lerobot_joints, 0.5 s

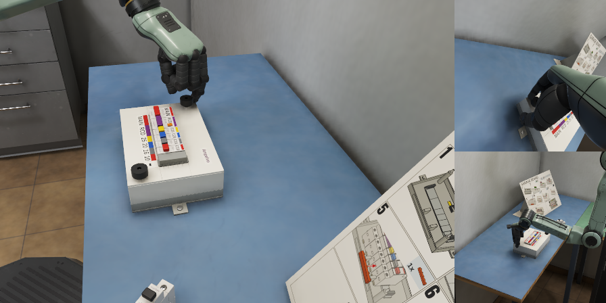R joints 39 -2 105 -31 -82 57, 370 -349 82, 0 0 -100, -11 -99 0, 22, tips 19 27 148, 20 84 150, 8 53 89, -14 49 80. Torso joints 820. Base. Camera -197 -732 451, 71 35 -61, 46 -89 3
{"j1.pos": 38.6, "j2.pos": -2.4, "j3.pos": 104.5, "j4.pos": -30.8, "j5.pos": -81.6, "j6.pos": 57.0, "grip.pos": 19, "thumb_x.pos": 19.4, "thumb_y.pos": 27.2, "thumb_z.pos": 148.2, "index_x.pos": 20.2, "index_y.pos": 83.6, "index_z.pos": 149.9, "middle_x.pos": 8.2, "middle_y.pos": 52.6, "middle_z.pos": 89.5, "ring_x.pos": -13.7, "ring_y.pos": 48.6, "ring_z.pos": 79.6, "t1.pos": 820.4, "forward.pos": 0.0, "left.pos": 0.0, "turn_left.pos": 0.0}

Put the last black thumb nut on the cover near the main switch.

{"j1.pos": 42.6, "j2.pos": -2.5, "j3.pos": 104.4, "j4.pos": -29.8, "j5.pos": -79.7, "j6.pos": 53.8, "grip.pos": 22, "thumb_x.pos": 19.3, "thumb_y.pos": 27.0, "thumb_z.pos": 148.2, "index_x.pos": 18.4, "index_y.pos": 88.0, "index_z.pos": 150.0, "middle_x.pos": 8.2, "middle_y.pos": 52.6, "middle_z.pos": 89.3, "ring_x.pos": -13.7, "ring_y.pos": 48.6, "ring_z.pos": 79.7, "t1.pos": 820.5, "forward.pos": -0.2, "left.pos": 0.0, "turn_left.pos": -0.1}
